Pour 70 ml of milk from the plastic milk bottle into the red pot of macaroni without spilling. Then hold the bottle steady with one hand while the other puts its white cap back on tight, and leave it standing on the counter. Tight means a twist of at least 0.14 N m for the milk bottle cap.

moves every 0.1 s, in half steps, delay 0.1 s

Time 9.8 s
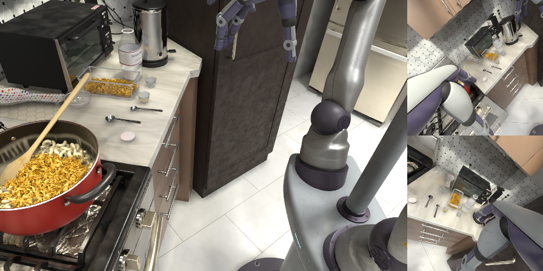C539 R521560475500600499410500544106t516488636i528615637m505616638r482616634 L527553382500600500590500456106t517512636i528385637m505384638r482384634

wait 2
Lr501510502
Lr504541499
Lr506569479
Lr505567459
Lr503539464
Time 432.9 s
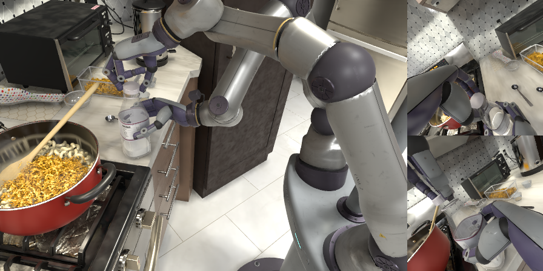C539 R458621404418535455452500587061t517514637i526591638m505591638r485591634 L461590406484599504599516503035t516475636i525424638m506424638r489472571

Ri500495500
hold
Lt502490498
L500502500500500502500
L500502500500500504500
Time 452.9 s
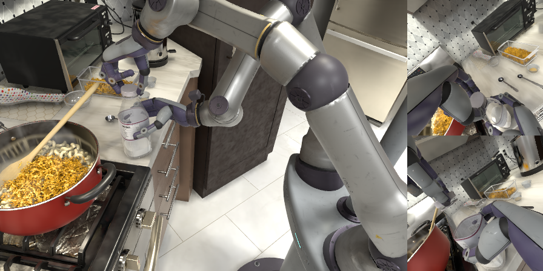C539 R459621404418535455452500588061t517514637i526591638m505591638r485591634 L459592406500600502596501472033t518475636i525425638m505425637r489472571

Ri501495500r499498500 L500506500498492498500
Ri501495500r499498500 L500506502498490500500
Ri501495500r499498500 L500508500498492500500
Ri501495500r499498500
Ri501495500r499498500 L500508500500504498500
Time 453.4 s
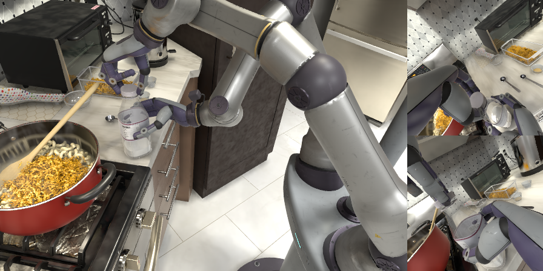C539 R459621404418535455452500587061t517514637i526591638m506591638r485591634 L459592406500600501598500478033t517474636i525425638m506425637r489472571

Ri501495500r499498500 L500508502500508498500
Ri501495500r499498500
Ri501495500r499498500
Ri501494500r499498500
Ri501494500r499498500 L500508500500498500500
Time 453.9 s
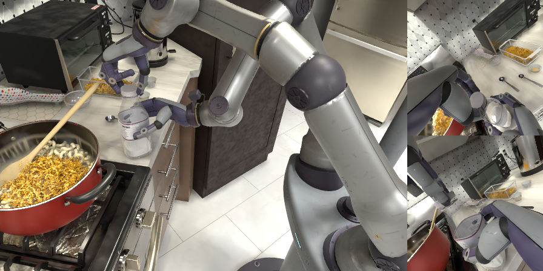C539 R459621404418535455452500588061t517514637i526591638m506591638r485591634 L459592406500600501597500475033t517474636i525425638m506425637r489472571

Ri501495500r499498500
Ri501495500r499498500
Ri501495500r499498500
Ri501495500r499498500 Lt500480495
Rt501513499i501494500r499498499
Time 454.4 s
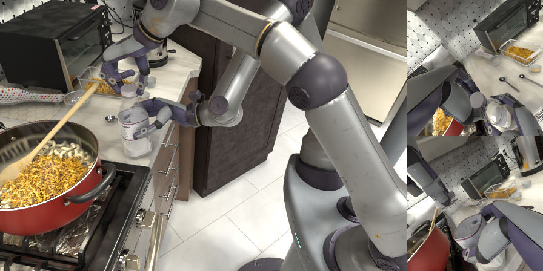C539 R459621404418535455452500588061t517514637i526591638m506591638r485591634 L459592406500600501597501476033t517474636i525425638m505425637r489472571

Ri501494500r499498499 L498508500498498498500
Ri501494500r499498500 L498506500498488498500
Ri501494500r499498500 L500506502498480498500
Ri501495500r499498500 L500506502500486500500
Ri501494500r499498500 L500506500500500500500
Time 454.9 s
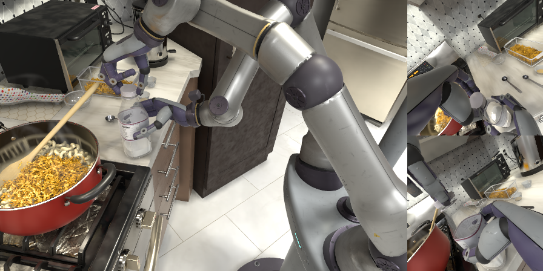C539 R458621404418535455452500587061t517514637i526591638m506591638r485591633 L459592406500600501599500485033t514474636i525425638m505424637r489472571

Ri501494500r499498500 L500506498500534498500
Ri501494500r499498500 L500506500500562496500
Ri501494500r499498500 L498506500500548498500
Ri501494500r499498500 L500506500500520498500
Rt500513499i501494500r499498500
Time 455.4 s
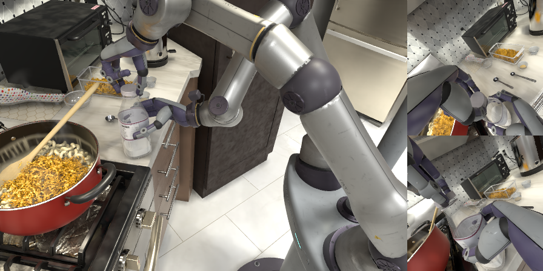C539 R458621404418535455452500588060t518514637i526591638m506591638r485591633 L459592406501600501589499455033t521475637i525424638m505426637r489472571

Ri501494500r499498500 L500506500
Rt499513499i501494500r499498500 Lt494479494m500506498
Ri501494500r499498500
Ri501494499r499498500 L500506500500500500500
Ri501494499r499498500 L500506500500490500500
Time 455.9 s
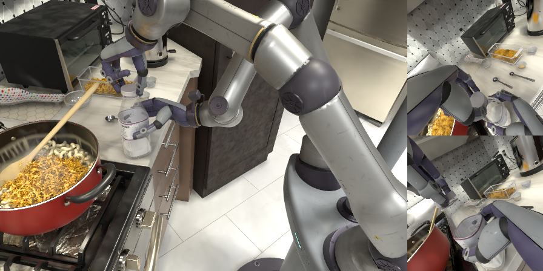C539 R458621404418535455452500588060t517514637i526591638m506591638r485591633 L459592406502600501590499455033t521475636i525424638m505426637r489472571

Ri501494499r499498500 L502506500500480500500t493479494i500511497
Ri501494500r499498500 L502506502500474500500
Rt499512499i501495500m500495500r499498500 L500506502500474502500
Ri501495500r499498500 L500506500500484500500
Rt499511499i501495500r499498500 L500506500498494500500t500480495i500510498m500508498
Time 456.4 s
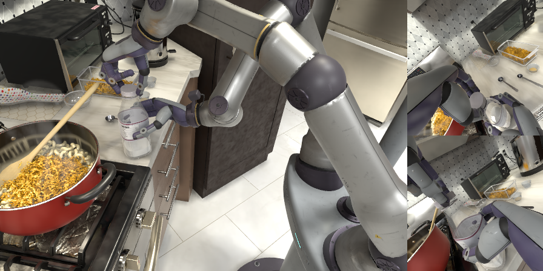C539 R458621404418535455452500588060t517514637i526591638m505591638r485591633 L459592406501600502597500474033t514474636i525425637m506424637r489472571

Rt500511499i501496500r499498500 L498506500
Ri501496500r499498500
Ri501495500r499498500
Ri501495500r499498500 L500506500
Rt500509499i501496500m500496499r499499500
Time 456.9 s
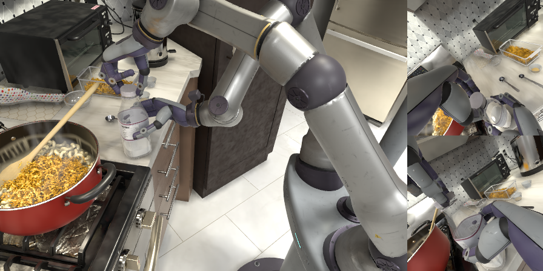C539 R458621404418535455452500588061t517514637i526591638m506591638r485591634 L459592406500600501597500475033t514474636i525425638m505424638r489472571

Rt500503500i500499500m500499500
Rt500499500i500501500m500501500r500501500 Lt502480495m500509497
Rt500499500i500501500m500501500
Rt500499500i500502500m500502500r500502500
Rt500498500i500502500m500502500r500503500
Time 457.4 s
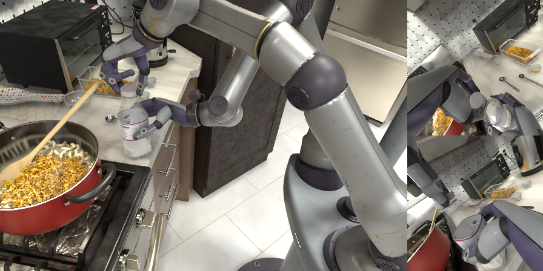C539 R458621404418535455452500588066t517511637i526593638m506593638r484593634 L459592406500600501597500475033t515474636i525425638m505424637r489472571

Ri500502500m500502500
Rr500501500
hold
Rt499501500i500499500m500499500
Rt500507499i500496500m500497499r500495500
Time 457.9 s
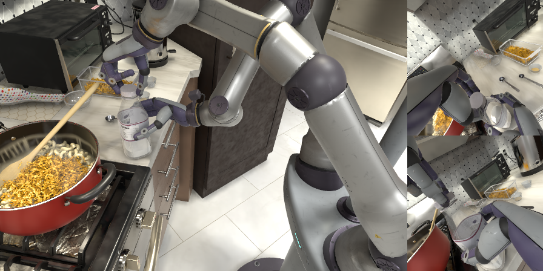C539 R459621404418535455452500587069t517509637i526595638m506595638r484595634 L459592406500600501597500475033t515474636i525425638m506424637r489472571

Rt500513499i499493500m500495499 L500506500500502498500
Rt500515499i499491500m500494499r500498500 L500506500502516498500t503480495
Rt500510500i500494500m500496500r500498500 L498506500502530496500
Rt500508500 L498506498500536496500
Rt500505500i500497500r500499500 L500506500500536498500
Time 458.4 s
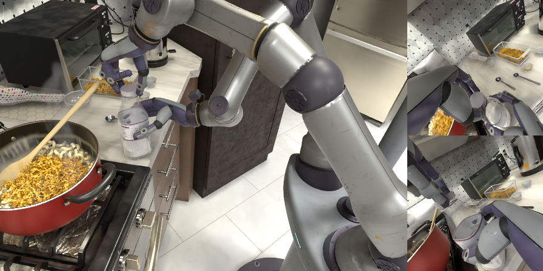C539 R458621404418535455452500588064t517512637i526593638m505593638r485592634 L459592406502600502591499458033t520475636i525425638m506426637r489472571

Rt499503500i500498500m500498500 L500506500500534498500t497479495m500507498
Rt499502500i500499500m500499500 L500506500500530498500
Rt499501500 L500506502500518498500
L502506502t494479495m500506498
Rt499501500i500498500
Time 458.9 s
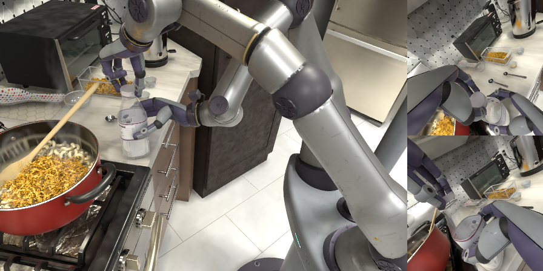C539 R459621404418535455452500588067t517511637i526595638m506594638r485592634 L459592406502600501581499441033t520475637i525425638m505426637r489472571

Rt499502500i500497500 L502506500500502498500
Rt499505499i500495500
Rt499508499i500494500m500497499r500499500
Ri500493500 L502506502500500498500
Rt500506500i500495500 L502506502500486500500
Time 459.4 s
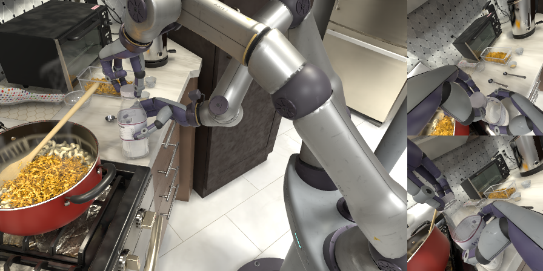C539 R459621404418535455452500588067t517511637i526595638m505594638r485592634 L459592406503600502581499441034t518475637i525425638m506425637r489472571

Rt500504500i500496500 L502504504498472500500
Rt500502500i500497500m500498500 L502504504498466500500
L502504504498464502500
Rt499501500i500498500m500499500 L502502502498466502500
L502500502500470500500t504480495i500509498m500509497
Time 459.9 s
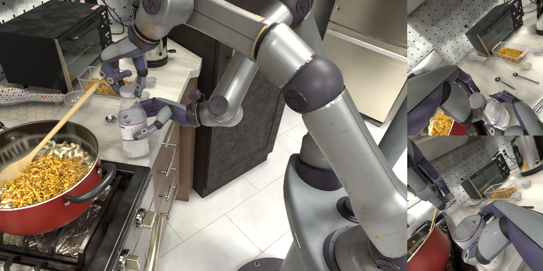C539 R459621404418535455452500587067t517510637i526595638m505594638r485592634 L459592406501600501595500468033t511474636i525425638m506424638r489472571

Rt500501500
Rr500499500
Rr500499500 L500500500
Rt501501500i500499500 Lt506480495
Rr500499500
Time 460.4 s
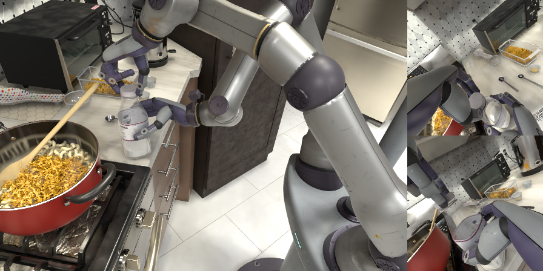C539 R458621404418535454451500587068t516510637i526594638m505594638r484593634 L459592406501600502597500475033t512474636i525425638m505424638r489472571

Rr500499500
Rr500499500
Rt500501500r500500499
Rt500503500i500498500 Lt506480495i500510497
Rt501508500i500495500m500497500r500499500
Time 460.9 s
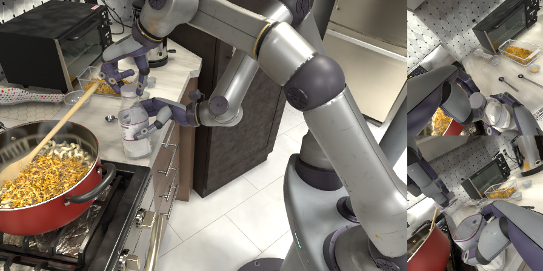C539 R458621404418535454451500587068t517510637i526594638m505594638r484593633 L459592406501600502597500475033t514474636i525425638m506424637r489472571

Rt501514499i499492500m500495500r500498501
Rt501517499i499490500m500494500r500497500
Rm500494499
Ri499490500m500493499r500497500
Rr500496500
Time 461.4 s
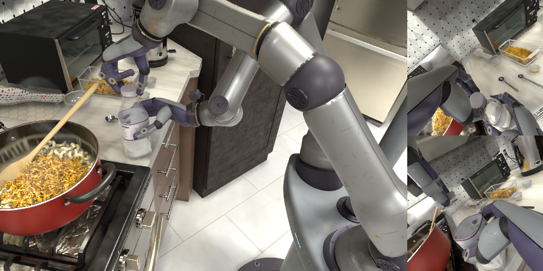C539 R458621404418535454451500587062t517513637i526592638m506592638r485592633 L459592406501600502597499475033t515474636i525425637m505424637r489472571

Rt501515498i499491499
hold
Lt504484497i500508499m500507498
Lt501495499i500503499m500502499
Rt502512499r500497500 Lt500501500i500499500m500499500
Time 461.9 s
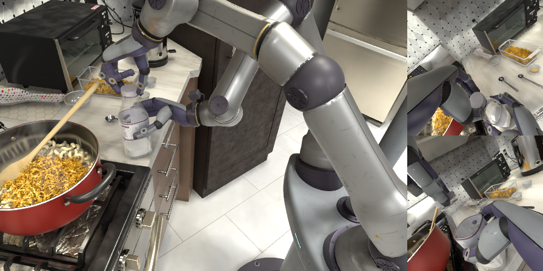C539 R458621404418535454451500587060t517514637i526591638m505591638r485591634 L459592406501600502597499475034t516475637i525424638m506424637r489472571

Rt501511499i500493500m500496499 Lt500501500m500499500
Rt501510499i500494500 Lt500501500i500498500m500498500
Rt501509500i500495500 Lt500502500i500498500m500497500
Rm500497500 Lt500504500i500496500m500496500
hold
